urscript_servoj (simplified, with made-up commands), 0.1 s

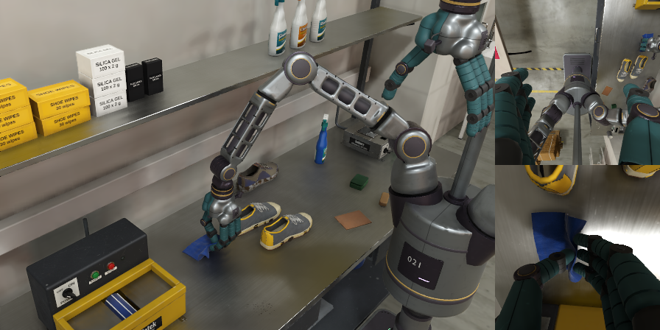R joints 49 40 7 97 -39 33 -108, 520 -669 74, 1 -4 -100, -8 100 -4, 3, tips 0 -22 231, 37 4 233, 0 9 235, -37 1 233. L joints -48 15 -4 63 -15 115 129, 452 -2 879, 0 0 -100, 0 -100 0, 202, tips 0 120 232, 37 -117 234, 0 -117 234, -37 -117 234. Torso joints 297. Camera 1593 407 1373, -64 -56 -53, -68 73 5
right: servoj([0.8541, 0.6978, 0.1186, 1.6917, -0.6757, 0.5699, -1.8808])
right: rq_move(251)
right: set_thumb([0.000, -0.022, 0.231])
right: set_index([0.037, 0.004, 0.233])
right: set_middle([0.000, 0.009, 0.235])
right: set_ring([-0.037, 0.001, 0.233])
left: servoj([-0.8378, 0.2672, -0.0705, 1.1043, -0.2538, 2.0051, 2.2581])
left: rq_move(0)
left: set_thumb([0.000, 0.120, 0.232])
left: set_index([0.037, -0.117, 0.234])
left: set_middle([0.000, -0.117, 0.234])
left: set_ring([-0.037, -0.117, 0.234])
set_torso([0.297])

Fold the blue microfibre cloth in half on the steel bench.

right: servoj([0.9015, 0.7199, 0.1509, 1.6133, -0.6517, 0.6188, -1.9592])
right: rq_move(255)
right: set_thumb([0.000, -0.018, 0.229])
right: set_middle([0.000, 0.005, 0.233])
left: servoj([-0.8380, 0.2695, -0.0704, 1.1025, -0.2545, 2.0047, 2.2583])
